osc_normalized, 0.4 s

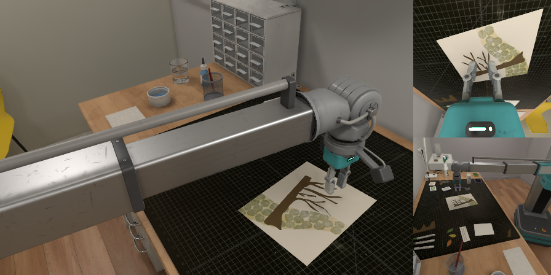R 408 -925 93, 0 0 -100, -43 90 0, 20. Camera -84 -685 589, 81 2 -58, -4 -100 -8

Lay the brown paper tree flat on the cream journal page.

done
